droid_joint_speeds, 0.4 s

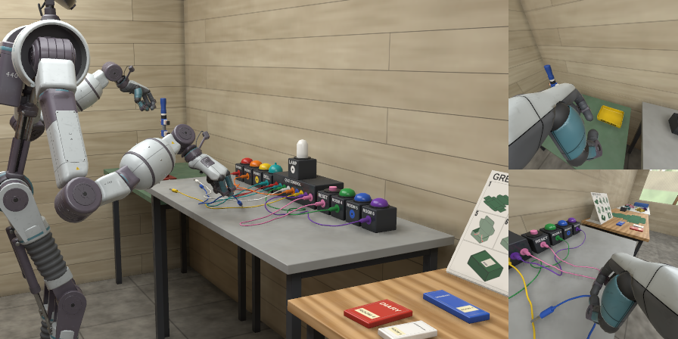R joints 9 30 -8 125 -8 -96 101, 553 -369 74, 39 12 -91, 21 -98 -4, 0, tips 25 45 133, 29 62 135, 9 56 78. L joints 11 51 26 117 48 -80 55, 595 555 301, 30 -36 -88, -76 -64 0, 10, tips 24 -37 133, 26 -80 135, 9 -54 93. Torso joints 540. Base. Camera -360 -2345 553, 45 87 -17, 89 -46 -1

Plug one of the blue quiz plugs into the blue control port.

[-0.20, 0.14, 0.14, -0.09, 0.20, 0.41, -0.11, 1.00, 0.000, 0.000, 0.000, 0.000, 0.000, 0.000, 0.000, 0.000, 0.000, 0.00, 0.00, 0.00, -0.01, 0.00, 0.00, 0.00, 0.92, 0.000, 0.000, 0.000, 0.000, 0.000, 0.000, 0.000, 0.000, 0.000, -0.001, 0.000, 0.000, 0.000]
